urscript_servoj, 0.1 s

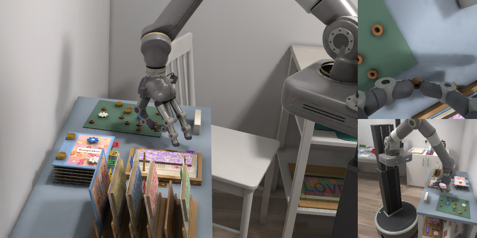R joints 3 53 31 104 -51 44 -139, 532 197 38, -8 0 -100, -100 2 8, 8, tips 0 -17 157, 30 101 173, 0 14 160, -30 101 173. Torso joints 830. Base. Camera -428 1441 866, 51 -73 -45, -79 -60 7
servoj([0.0504, 0.9335, 0.5391, 1.8233, -0.8886, 0.7657, -2.4189])
rq_move(242)
set_thumb([0.000, -0.017, 0.157])
set_index([0.030, 0.101, 0.173])
set_middle([0.000, 0.014, 0.160])
set_ring([-0.030, 0.101, 0.173])
set_torso([0.830])
set_base([0.000, 0.000, 0.0000])

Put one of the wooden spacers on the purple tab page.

servoj([-0.0215, 0.8936, 0.5769, 1.8399, -0.8702, 0.8199, -2.3822])
rq_move(255)
set_thumb([0.000, -0.014, 0.156])
set_middle([0.000, 0.009, 0.158])
set_base([0.000, 0.000, 0.0003])
